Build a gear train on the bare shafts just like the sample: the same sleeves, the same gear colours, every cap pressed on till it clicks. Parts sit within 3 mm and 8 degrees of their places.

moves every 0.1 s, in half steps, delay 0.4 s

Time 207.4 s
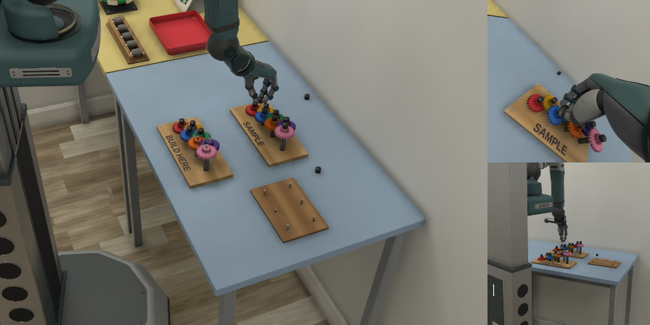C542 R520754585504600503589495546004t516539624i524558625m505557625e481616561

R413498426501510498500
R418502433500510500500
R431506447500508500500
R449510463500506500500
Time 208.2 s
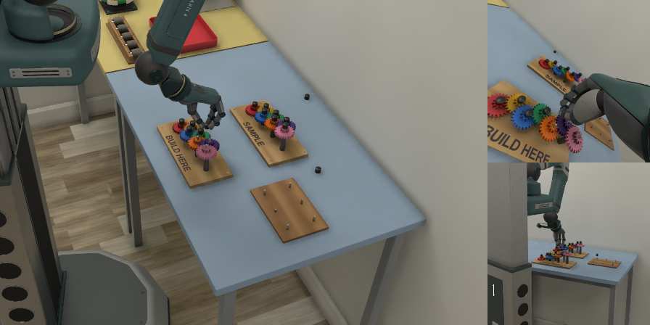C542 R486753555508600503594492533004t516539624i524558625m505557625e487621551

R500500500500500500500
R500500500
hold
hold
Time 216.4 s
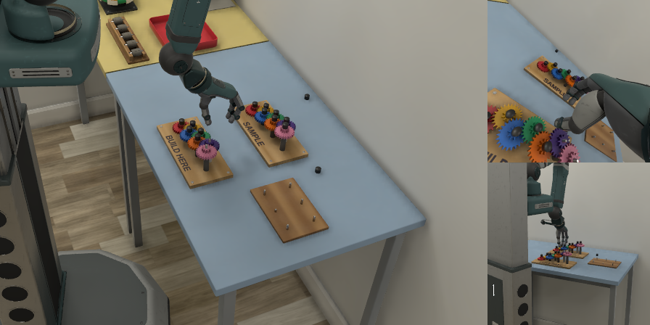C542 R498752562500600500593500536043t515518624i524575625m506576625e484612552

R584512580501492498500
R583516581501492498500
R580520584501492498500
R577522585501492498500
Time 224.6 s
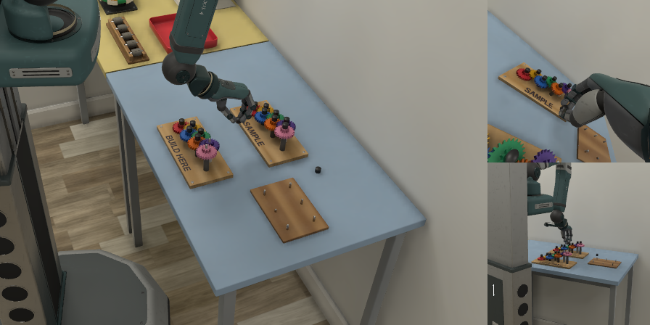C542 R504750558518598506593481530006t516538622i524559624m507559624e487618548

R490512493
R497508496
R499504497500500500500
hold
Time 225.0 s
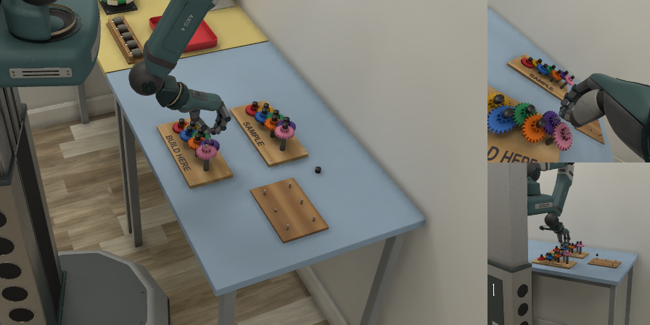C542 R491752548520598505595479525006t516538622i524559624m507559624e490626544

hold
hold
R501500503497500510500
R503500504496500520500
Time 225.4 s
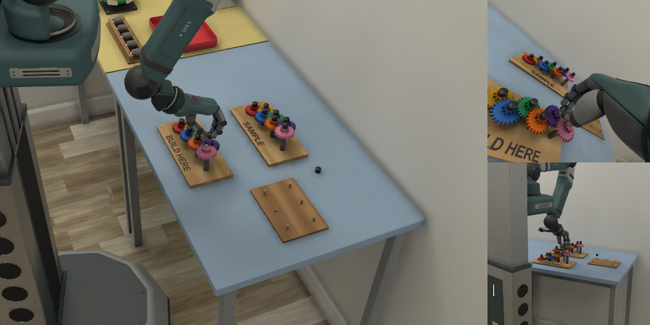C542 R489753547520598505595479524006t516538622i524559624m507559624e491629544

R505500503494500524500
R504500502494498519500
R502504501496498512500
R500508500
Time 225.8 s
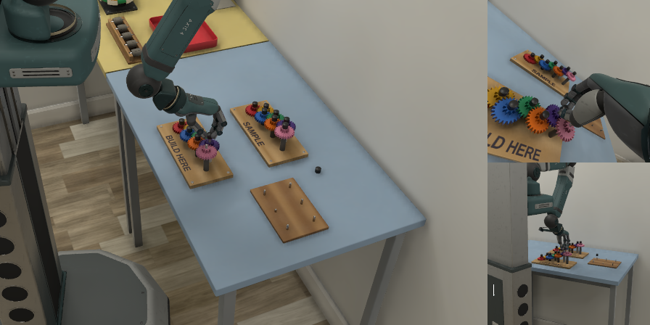C542 R489753547516599504596484525006t516538622i524559624m507559624e491627544

R500512500
R500514500
R500514500
R500512500
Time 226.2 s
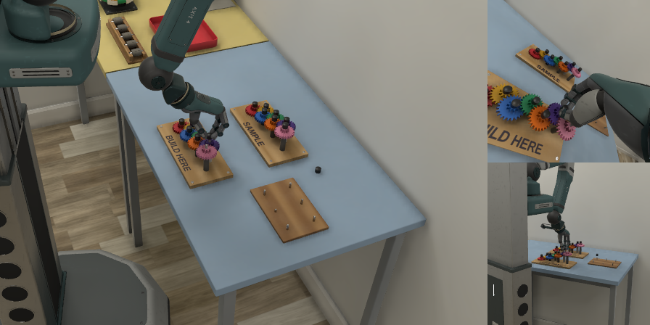C542 R489754548504600501597495526006t516538622i524559624m507559624e489620544

R500514500
R500514500
R500512500
R500510500
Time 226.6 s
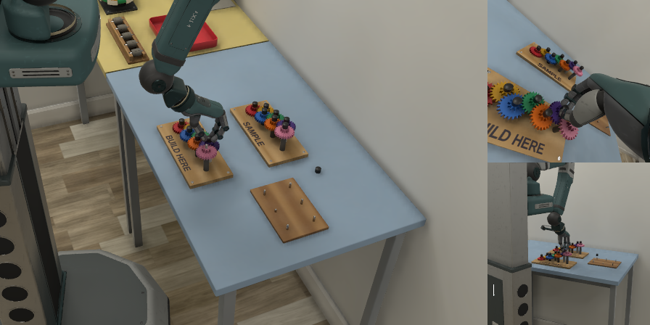C542 R489756548505600501597495526006t516538622i524558624m507559624e490622544

R500504500t503519492
R500498500
R500496500
R500494500
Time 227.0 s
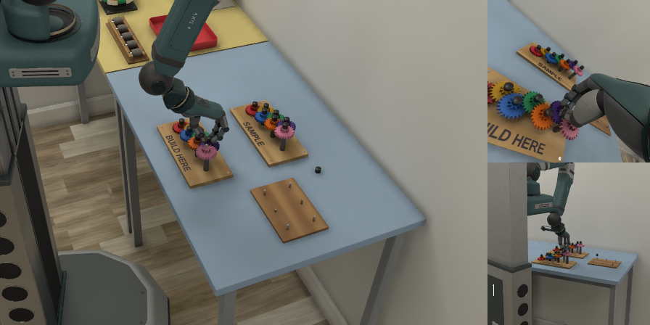C542 R489757547505600501597495526006t516538622i523558624m507559624e490623544

Rt501519492
Rt500519492
hold
hold
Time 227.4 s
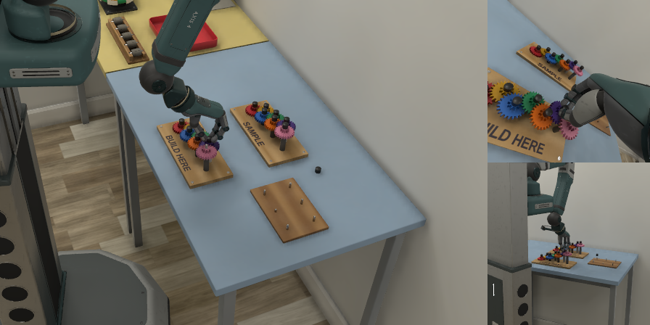C542 R489756547504600500597496526006t517538622i524558624m507559624e490622544

Rt501510497i499495498m500495498
R500498500t501500500i500500501m500499500
R500500500t500498500i500502500m500502500
Rt500497500i500504500m500504500
R500490500i500503499
R502478501
R512468502t500498500m500501500
R529464502500502500500t499496501i500501501m500501501
R553472503500504500500t499496501i500502501m500502500
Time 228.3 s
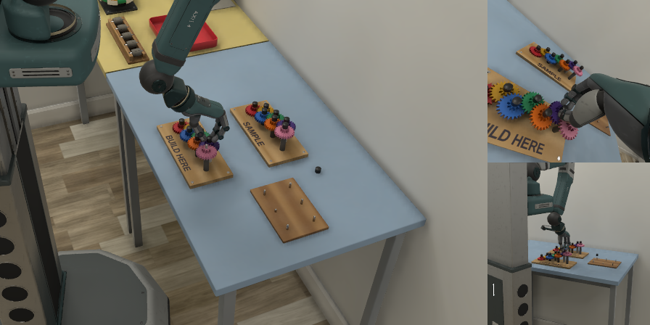C542 R490756547504600501597496526011t517535623i524561625m507561625e490622544

R577486505500504500500t499496501
R595504506499506502500
R606516502501506503500
R609520500499506502500
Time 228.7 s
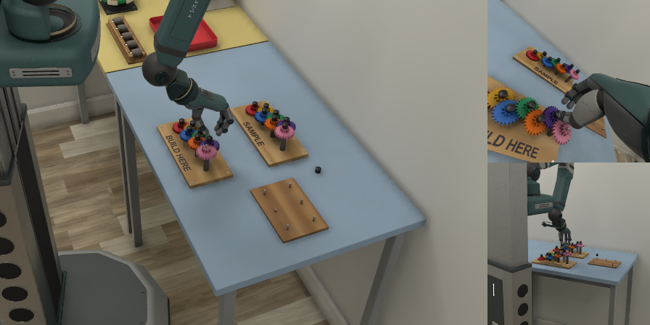C542 R492751548504600501597496525015t516533623i524563625m507563625e488614543

R608522497499506502500
R608524495499506502500
R609526493499506502500
R606530489499506502500
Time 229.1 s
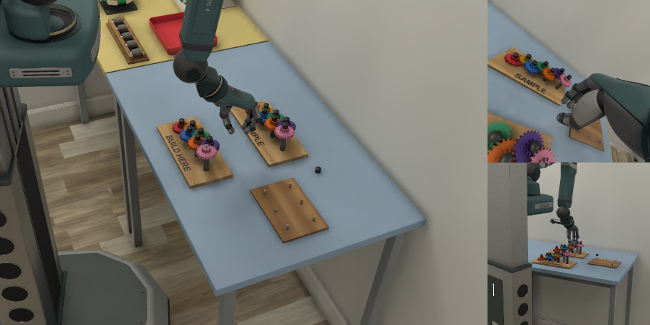C542 R511751549503600501598497521020t516529624i524564625m507565625e487611540

R603532485499508502500
R597534484500506500500
R587536486500506500500
R567534489
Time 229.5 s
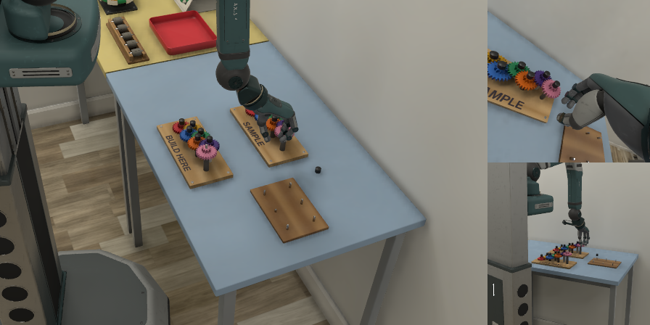C542 R533756548501600500598499517021t516529624i524564625m507565625e490617537

R546528491501504498500
R524520493
R509512496
hold
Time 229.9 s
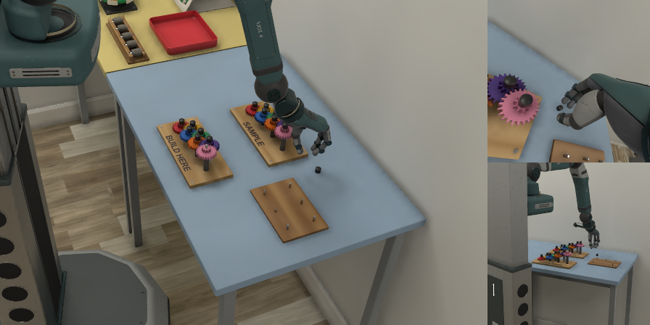C542 R553763546499600500599501513021t515529624i524564625m507565625e493629534

hold
hold
R500500500
hold
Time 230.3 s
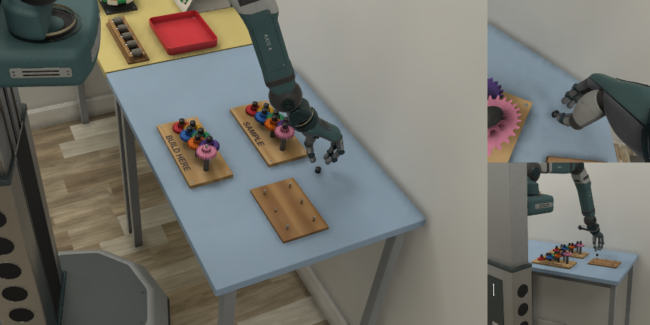C542 R560768544500600500599500511021t515529624i524564625m507565625e494636533

hold
R498510499
R498522499
R498532499
R500532500
R500524500
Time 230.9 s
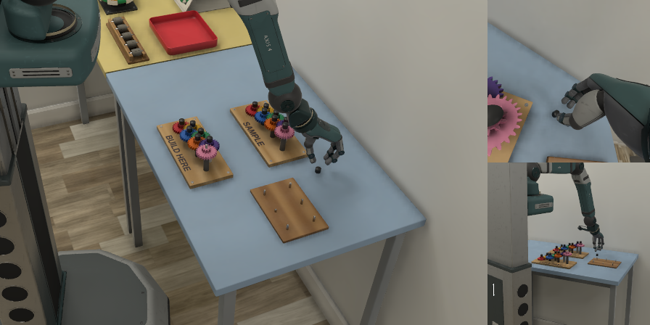C542 R560768544500600500599500511021t515529624i524564625m507565625e494636533

R500516500
hold
hold
hold
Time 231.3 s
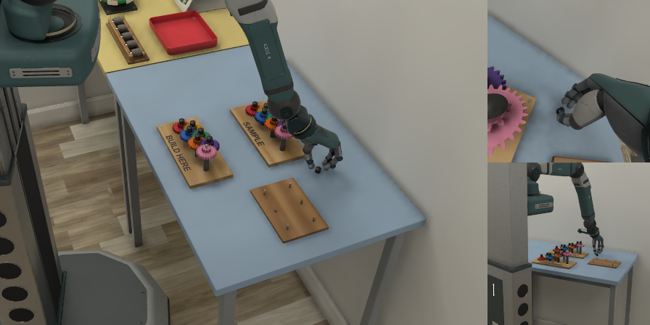C542 R560773544500600500599500511021t515529624i524564625m507565625e494641533

R497498501t500505500i500495500m499496500
R495498502
Ri500495500
Rt500504500i500495500m500496500
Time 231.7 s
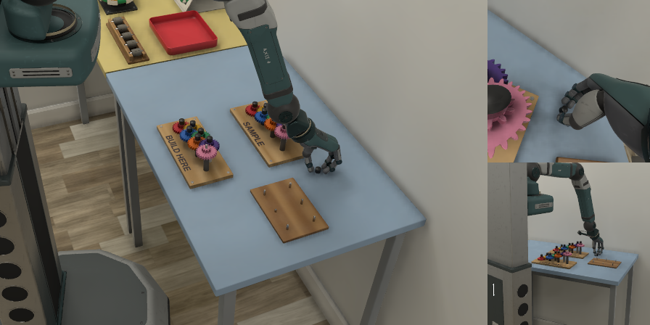C542 R560775544500600500599500511021t515529624i524564625m507565625e494643533

Ri500495500m500496500
Rt499503501i500494500
Rt500503499i499498499m500499500
Rt501514495i498494497m500496497
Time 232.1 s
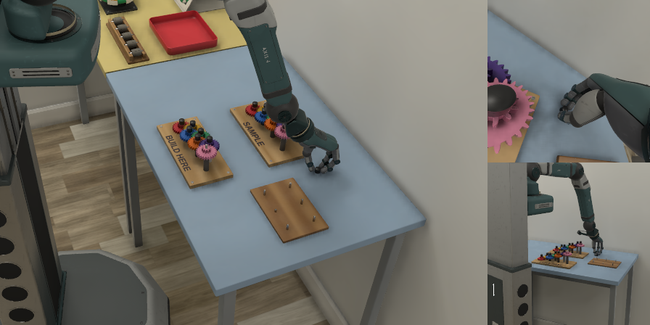C542 R559775545500600500599500511012t516534624i524560625m506561625e494643533

Rt503518492i498493496m500493496
hold
Rt502515494
Rt501514495
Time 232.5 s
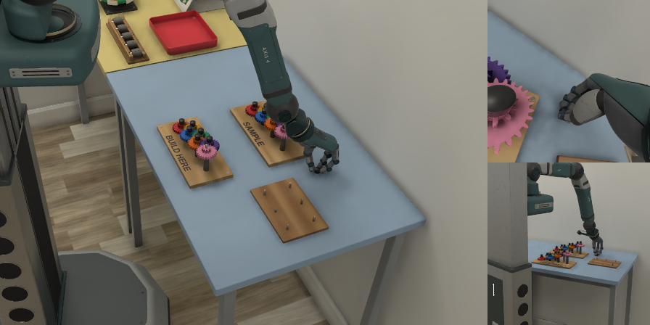C542 R559775545500600500599500511008t515534625i524556626m506559625e494643533

Rt500514495
Rt499514495
hold
hold
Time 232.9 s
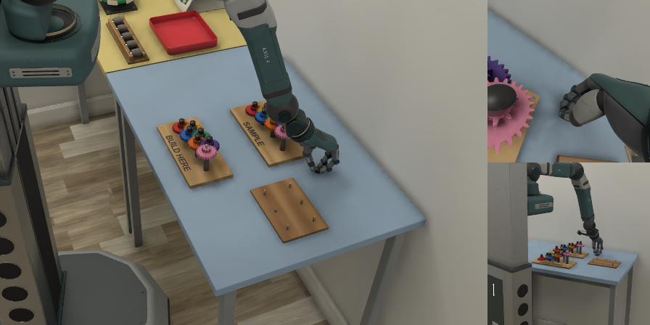C542 R559775545500600500599500511006t516537623i524556625m506559624e494643533

hold
hold
R497492501
R493482501
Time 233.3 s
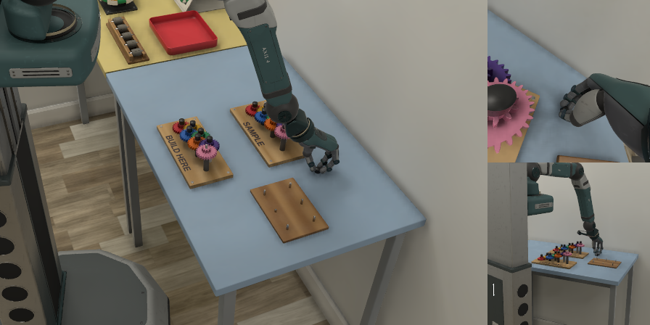C542 R559775545500600500599500511006t515537623i524556625m506559624e494643533

R478470499
R460462499498498499500
R436458497499498497500
R415460497
R403464495502498496500
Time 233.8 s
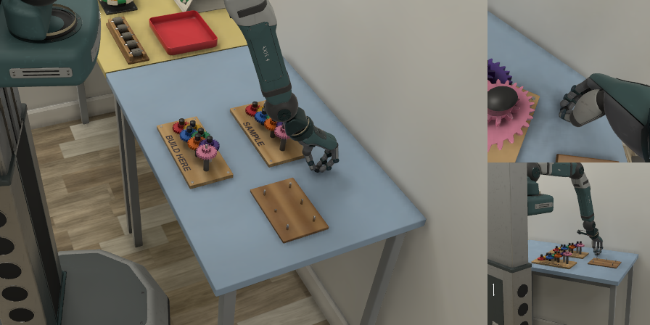C542 R558774545500600500599500511006t515537623i524556625m506559624e494641533

R396466494500498496500
R395466493501498494500
R395466493501498494500
R393468492501500494500
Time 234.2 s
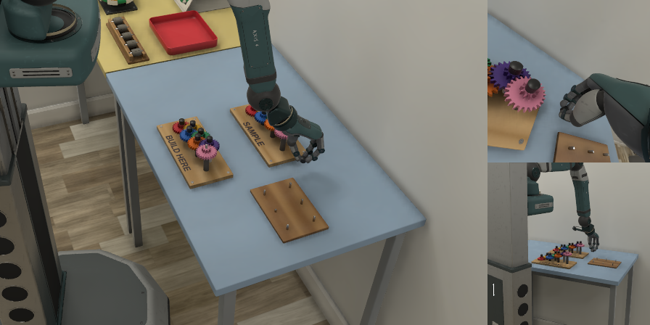C542 R546765544502600500599498512006t515537623i524556625m506559624e493629534

R395468493501500494500
R394468490501498494500
R397470490
R403476491501500498500
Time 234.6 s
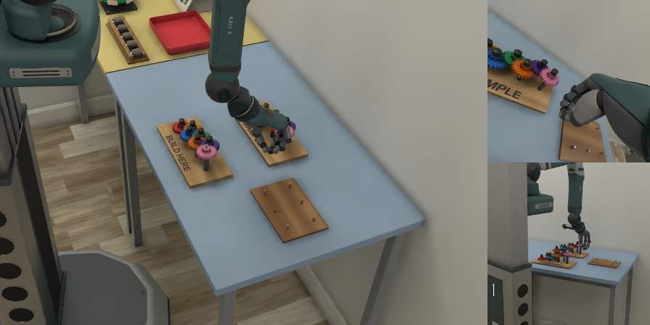C542 R525758543507600501599493514006t515537623i524556625m506559624e491619534

R412484491501500498500
R433498493
R455506494
R477510497500500500500
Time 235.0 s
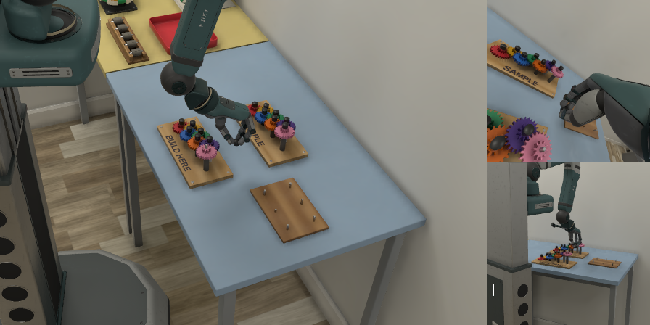C542 R503751541511599501598489515006t515537623i524556625m506559625e490616535

R491510500
hold
hold
hold
